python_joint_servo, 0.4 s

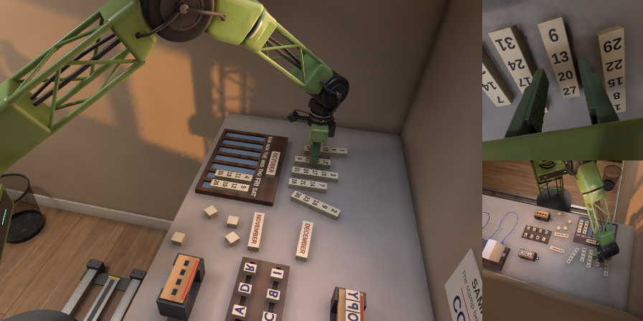R joints -7 56 74 0 50 36, 1034 116 28, 0 0 -100, 49 87 0, 39. Torso joints 604. Base. Camera 564 -593 702, 24 73 -64, 95 -32 0
arm.servo_j([-0.119, 0.981, 1.285, -0.003, 0.880, 0.630])
arm.gripper.move(0.039)
torso.move(0.604)
base.move(0.000, 0.000, 0.000)

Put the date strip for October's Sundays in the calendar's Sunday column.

arm.servo_j([-0.093, 1.003, 1.231, -0.002, 0.913, 0.645])
base.move(-0.011, -0.018, 0.040)
